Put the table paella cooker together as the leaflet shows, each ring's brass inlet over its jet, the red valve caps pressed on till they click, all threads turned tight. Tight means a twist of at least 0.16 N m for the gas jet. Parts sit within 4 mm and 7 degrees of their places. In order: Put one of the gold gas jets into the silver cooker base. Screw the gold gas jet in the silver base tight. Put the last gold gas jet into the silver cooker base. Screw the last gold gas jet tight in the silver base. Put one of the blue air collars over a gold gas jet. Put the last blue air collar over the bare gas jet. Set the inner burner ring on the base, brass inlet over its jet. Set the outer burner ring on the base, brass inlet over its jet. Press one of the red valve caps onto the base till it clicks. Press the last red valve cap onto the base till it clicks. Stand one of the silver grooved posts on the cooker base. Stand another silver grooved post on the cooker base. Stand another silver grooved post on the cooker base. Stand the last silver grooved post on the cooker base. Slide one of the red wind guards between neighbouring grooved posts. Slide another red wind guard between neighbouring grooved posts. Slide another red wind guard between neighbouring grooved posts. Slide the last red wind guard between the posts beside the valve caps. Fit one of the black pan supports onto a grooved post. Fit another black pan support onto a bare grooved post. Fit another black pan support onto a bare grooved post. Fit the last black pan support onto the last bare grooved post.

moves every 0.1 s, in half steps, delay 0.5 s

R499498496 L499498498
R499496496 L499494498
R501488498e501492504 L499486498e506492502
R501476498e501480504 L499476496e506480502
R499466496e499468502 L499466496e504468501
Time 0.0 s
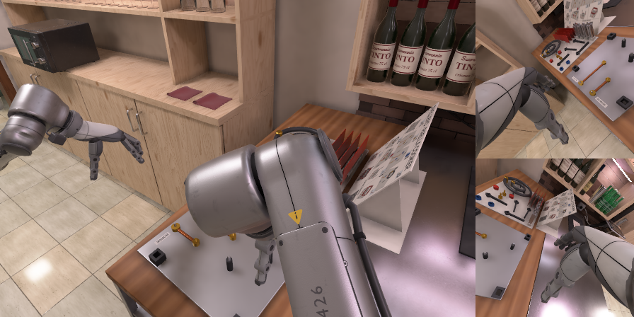C535 R516602326500600500575501566104t509490633i525612635m507613635r489613631e516577228 L415612403500600500425500434104t509510633i525388635m506387635r489387631e320610391

R499458496e499464502 L499458496e506462502
R499446496e499456504 L501446498e510454503
R499444498e498454506 L501444498e510452503
R499450498e499458504 L499450496e508458502
R499456498e499460504 L499454496e506460502
R499458496e501462502 L499458496e506462502
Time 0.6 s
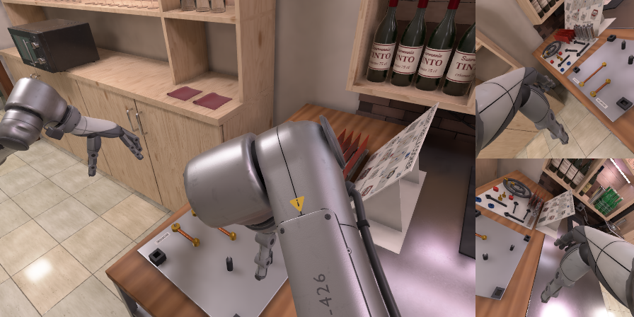C535 R516598326500600499575501566104t509490633i525612635m507613635r489613631e516573228 L414608403500600500425500434104t509510633i525388635m506387635r489387631e320606391

R499456496e501460502 L499456498e504460501
R499454496e501458502 L499454498e504458501
R499452498e501456504 L499452498e504456501
R501452498e501456504 L499452496e506456502
R501450498e499454504 L499448496e506454502
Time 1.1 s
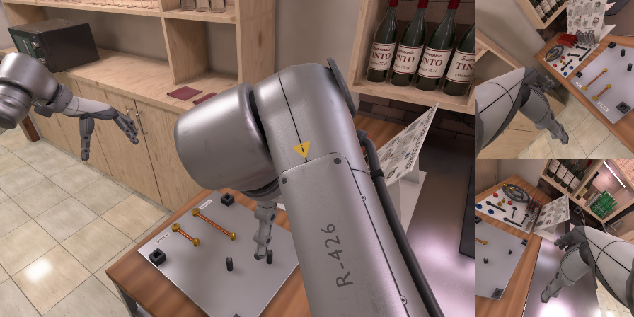C535 R516585327500600500575501566104t509490633i525612635m507613635r489613631e516561229 L415596403500600500425500434104t509510633i525388635m506387635r489387631e321594391

R499454496e499458502 L499452496e506456502
R499458496e499462502 L499456498e506460502
R499460496e501464502 L499460498e506464502
R499458496e501462502 L501458498e506462502
R499454496e501458504 L501454496e506458502
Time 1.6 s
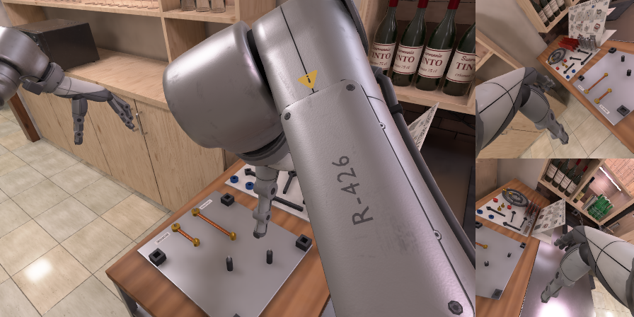C535 R516573327500600500575501566104t509490633i525612635m507613635r489613631e516550229 L415584403500600500425500434104t509510633i525388635m506387635r489387631e321582391

R499454496e501456504 L499452496e506456502
R499450496e499454504 L499448496e506454502
R499454496e499458504 L499454496e506458502
R501456498e501462504 L499458496e506464502
R501462498e501464504 L499462496e504464501
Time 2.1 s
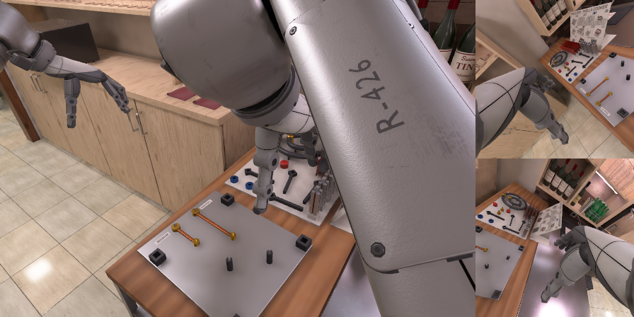C535 R516563326500600500575501566104t509490633i525612635m507613635r489613631e516539228 L415573403500600500425500434104t509510633i525388635m506387635r489387631e321571391

R499468498e501466502 L499468498e502466501
R499480496e502478501 L499478498e502478501
hold
hold
hold
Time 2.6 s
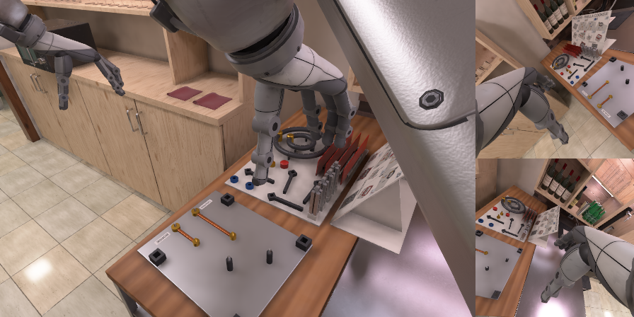C535 R516551326500600499575501566104t509490633i525612635m507613635r489613631e516527228 L415562403500600500425500434104t509510633i525388635m506387635r489387631e321560391

hold
hold
hold
B499504497
B499510492
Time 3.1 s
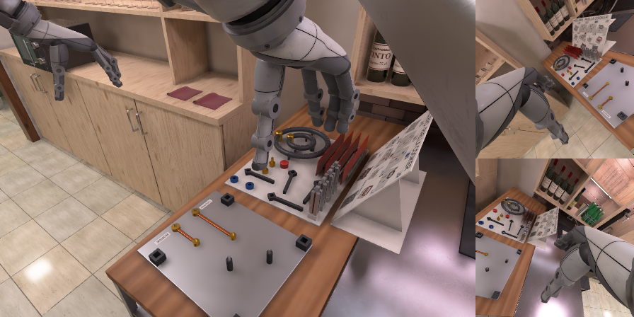C535 R516547326500600499575501566104t509490633i525612635m507613635r489613631e516522228 L415558403500600500425500434104t509510633i525388635m506387635r489387631e320555391

B498518485
B497525478
B496533472
B495539467
B495546462
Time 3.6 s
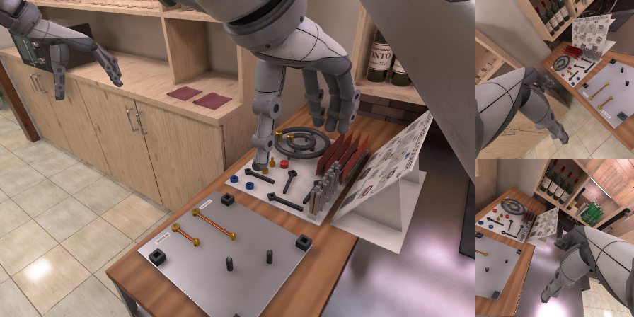C535 R516547326499600500576501565104t509490633i525612635m507613635r489613631e516522228 L415558403500600500425500434104t509510633i525388635m506387635r489387631e320555391

B495551457
B495557452
B494561448
B494564446
B493567444
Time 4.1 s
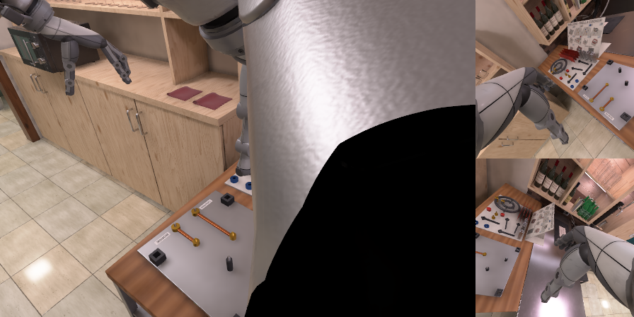C535 R511547323499600500581501558104t509490633i525612635m507613635r489613631e504522226 L418558409500600500419500442104t509510633i525388635m506387635r489387631e322555404

B493570441
B494571440
B494571440
B494570441
B494569442
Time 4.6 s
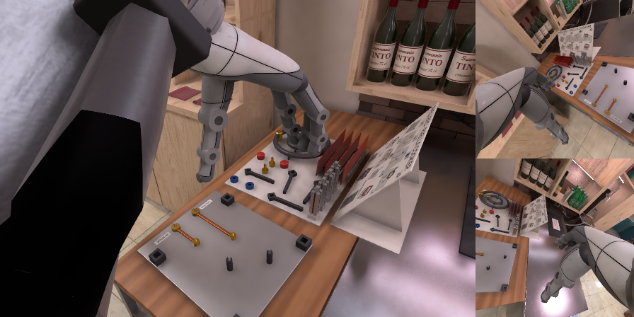C535 R503547318499600500590501543104t509490633i525612635m507613635r489613631e479522224 L426558419500600500410500457104t509510633i525388635m506387635r489387631e331555431

B494566444
R497498495 B494563446
B494559450
B494555454
B494550458
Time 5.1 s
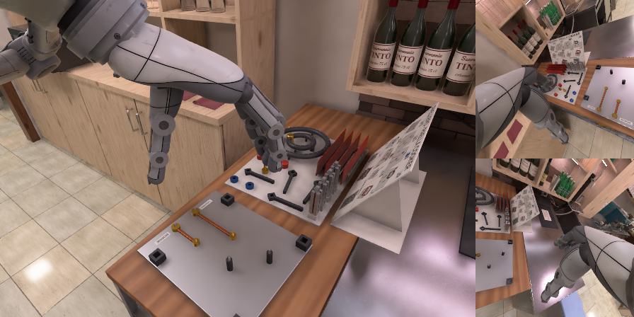C535 R491547315499600500597501523104t509490633i525612635m507613635r489613631e449522227 L438558430500600500403500477104t509510633i525388635m506387635r489387631e347555461

B495544463
B496537468
B497530474
B497523481
B498516487
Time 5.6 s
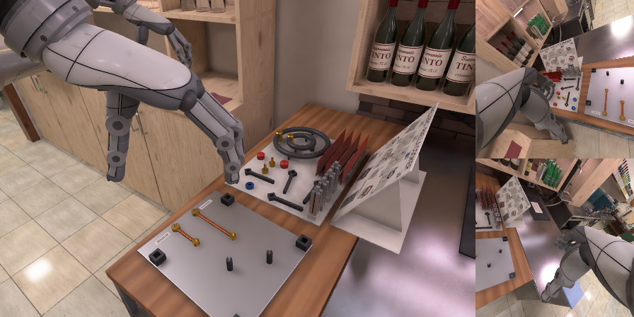C535 R481547314499600500600501505104t509490633i525612635m507613635r489613631e423522235 L449558437500600500400500495104t509510633i525388635m506387635r489387631e366555484

hold
B500504496
B500508493
B501516485
B501524478
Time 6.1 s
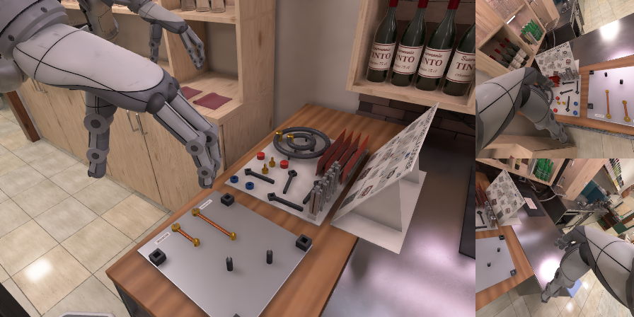C535 R476547314499600500600501495104t509490633i525612635m507613635r489613631e409522242 L456558439500600500400500504104t509510633i525388635m506387635r489387631e379555495

B502531472
B503539466
B504545459
B504551453
B504556449
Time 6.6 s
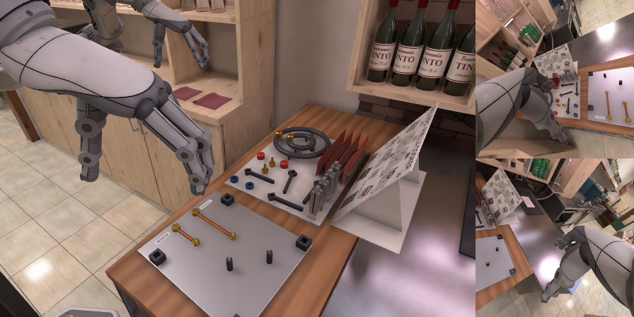C535 R474547312499600500600501492104t509490633i525612635m507613635r489613631e405522244 L459557438500600500400500508104t509510633i525388635m506387635r489387631e384555498

B505561445
B506564442
B506567439
B506569438
B506570437
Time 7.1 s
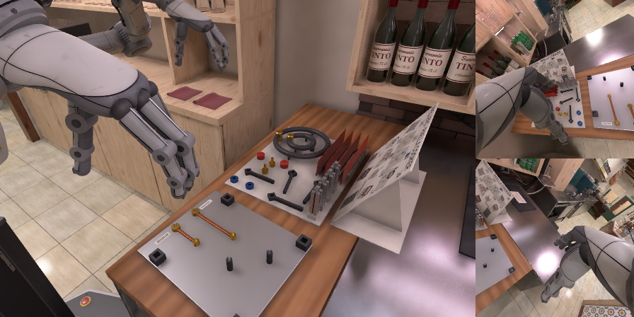C535 R471547313499600500598501478104t509490633i525612635m507613635r489613631e394522253 L473558439500600500402500522104t509510633i525388635m506387635r489387631e405555508

B507569437
B506568438
B506566440
B506564442
B505559446
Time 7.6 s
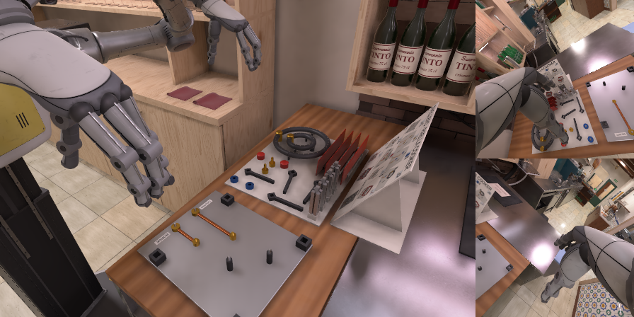C535 R465547313499600500591501458104t509490633i525612635m507613635r489613631e377522271 L494558437500600500409500542104t509510633i525388635m506387635r489387631e441555517

B504555449
B504550454
B504544460
B503537467
B502530473
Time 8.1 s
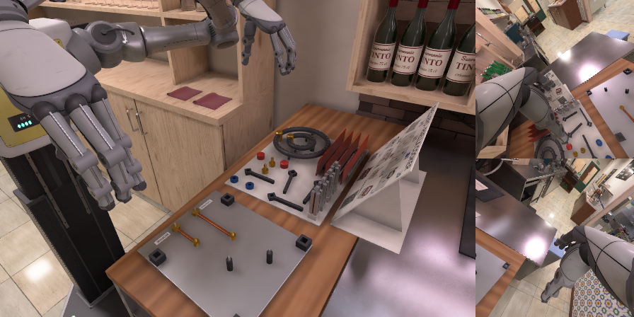C535 R460547315499600500580501440104t509490633i525612635m507613635r489613631e364522292 L514558429500600500420500560104t509510633i525388635m506387635r489387631e480555519

B501523479
B500514487
B500507494
hold
hold
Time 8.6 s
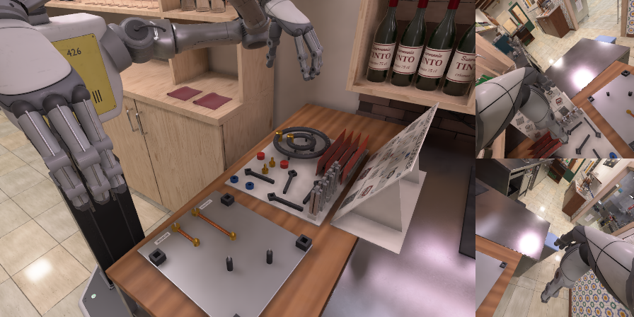C535 R456547316499600500570501429104t509490633i525612635m507613635r489613631e358522308 L526558422500600500430500571104t509510633i525388635m506387635r489387631e507555515

hold
hold
hold
hold
hold
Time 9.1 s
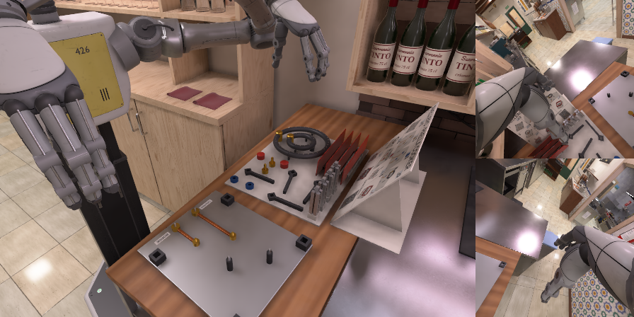C535 R455547316500600500568501426104t509490633i525612635m507613635r489613631e356522313 L528557420500600500432500573104t509510633i525388635m506387635r489387631e515555513

hold
hold
Lr500501500
Lr499519501
Lr499551488
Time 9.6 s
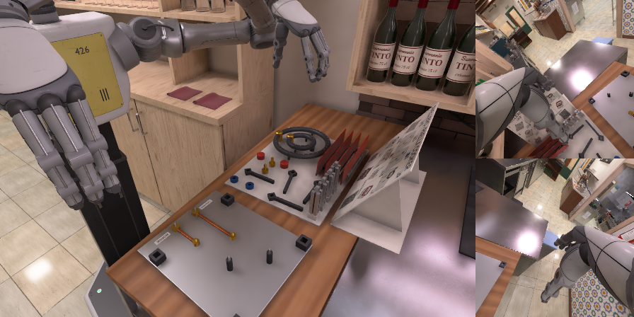C535 R455547317499600500568501426104t509490633i525612635m507613635r489613631e357522313 L529558420500600500432500573104t509510633i525388635m506387635r489387631e514555514

Li501500500r500565456
Lr501546447
Lr502517460
hold
Lr501501493
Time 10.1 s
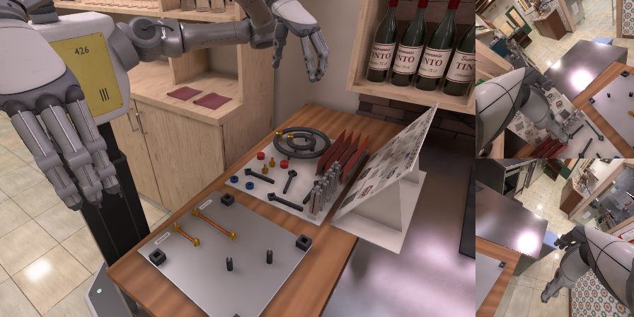C535 R455547317499600500568501426104t509490633i525612635m507613635r489613631e357522313 L529558420500600500432500573104t509510633i525388635m506387635r488400632e514555514

Lr500499495
R497500503502500499500
R501504511508500494500
R506510524516502488500e497516495
R510514538528504481500e490518493
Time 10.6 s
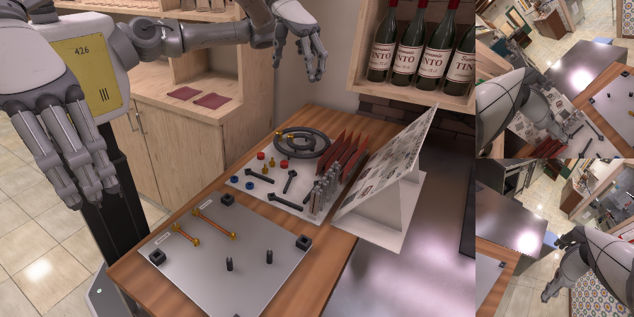C535 R455547317499600500568501426104t509490633i525612635m507613635r489613631e357522313 L529558420500600500432500573104t509510633i526388635m506387635r490458576e514555514

R514516552541506474500e484524491
R517512565552508469500e482534489
R517506580568512467500e475542487
R514490589583516463500e468544487
R511474594600522464500e462550487
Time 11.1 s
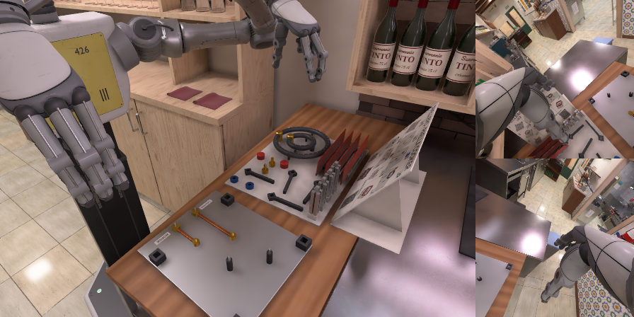C535 R457548320505600508567503426104t509490633i525612635m507613635r489613631e356523313 L529558420500600500432500573104t509510633i526388635m506387635r489457572e514555514

R505450593615526468500e464558488
R498426580630530475500e462560489
R494408559640532482500e461558491
R492398529648532490500e462556493
R491396493653530496500e466556496
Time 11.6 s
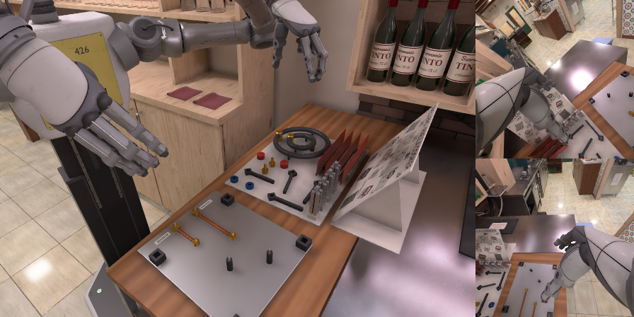C535 R463548341534576556563526427104t509490633i525612635m506613635r489613631e350531310 L529558420500600500432500573104t509510633i526388635m506387635r489457572e514555514

R493408459657530503500e470558496
R497430422661530512500e475560499
R500466396661528519500e479558500
R504510376660530523500e479560502
R504556368658534530500
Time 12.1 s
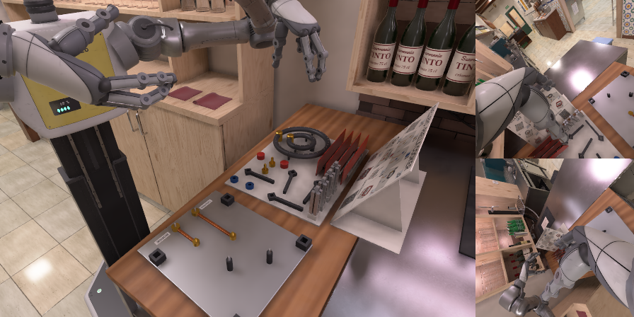C535 R464524357561480576555580477104t509490633i525612635m506613635r489613631e340542308 L529558420500600500432500573104t509510633i526388635m506387635r489457572e514554514

R499600373656534536500
R489642391651536539500e479550507
R480672415644538543500e481550507
R467692447634540548500e477544508
R453700476625540552500e477536508
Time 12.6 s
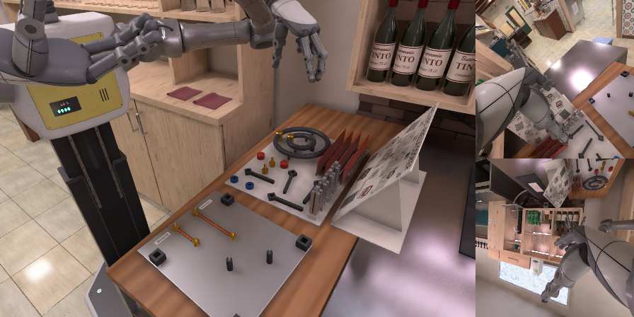C535 R466513330580442486550553569104t509490633i525612635m506613635r489613631e332553308 L529558419500600500432500573104t509510633i526388635m506387635r489457572e514555514

R440696506614540553500e477530508
R430682528601538554500e481524507
R425658545587534552500e484518506
R422636555575530550500e488514505
R423612557562526547500e488512505
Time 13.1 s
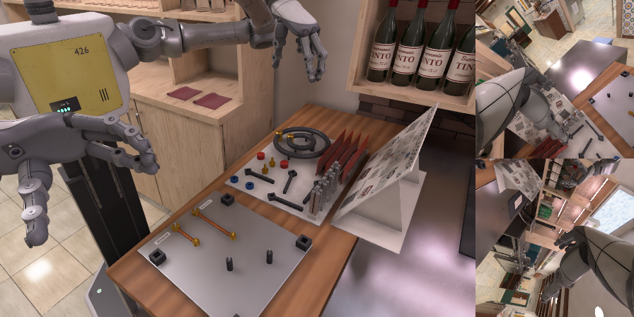C535 R462556305571532437570478568104t509490633i525612635m506613635r489613631e325565309 L529558419500600500432500573104t509510633i526388635m506387635r489457572e514555514

R430586555549522541500e493510504
R440566550538518534500e497510503
R456546539530512527500e498508501
R470528527519508520500
R484512514509504511500
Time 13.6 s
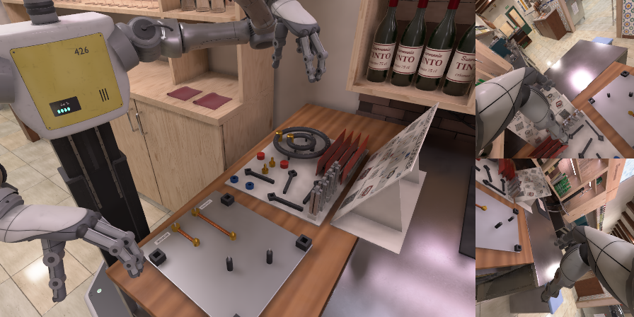C535 R442601316526593475596479521104t509490633i525612635m506613635r489613631e319572311 L529558419500600500432500573104t509510633i526388635m506387635r489457572e514555514

hold
hold
hold
hold
hold
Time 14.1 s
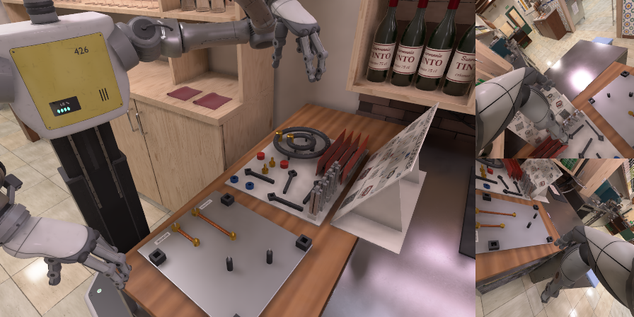C535 R430615327500600500600500505104t509490633i525612635m506613635r489613631e317574313 L529558419500600500432500573104t509510633i526388635m506387635r489457572e514555514

hold
R496498501
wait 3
R497498503t500503501i500497501m500497500r500497500 L497504512500504500500t501495501i500504501m500503500
Rt501506501i500494501m500493500r500493500 L495514526500508500500t501492501i500507501m500507500
Rt501509500i500491500m500490500r500491500 L493544540500512500500t502490500i500510500m500510500
Rt502510500i500490500m500490500r500490500 L492574552500516500500t502490500i500510500m500510500
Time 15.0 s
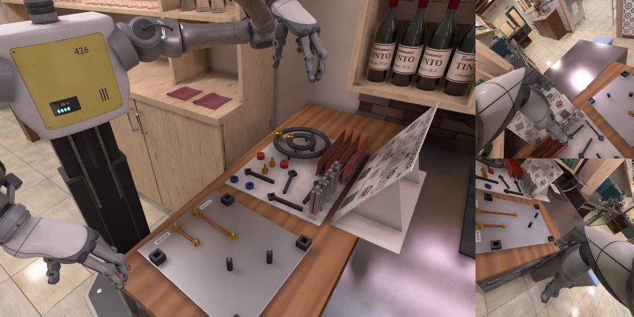C535 R429615327500600500600500505104t509490633i525612635m506613635r489613631e316573312 L529558419500600500432500573104t509510633i526388635m506387635r489457572e514555514

R499498504t502509500i500491499m500490500r500490500 L493598560500518500500t502490500i500510500m500510500e458560584
Rt502510500i500491500m500490500r500489500 L493608562500520500500t502490500i500510500m500510500e450574579
Rt502510500i500490500m500489500r500489500 L492614564500522500500t502490500i500510500m500511500e444580571
Rt502510500i500490500m500489500r500489500 L492612564502522501500t502490500i500510500m500511500e438584565
Rt502510500i500489500m500489500r500489500 L490614564502520501500t502490500i500510500m500511500e432584562
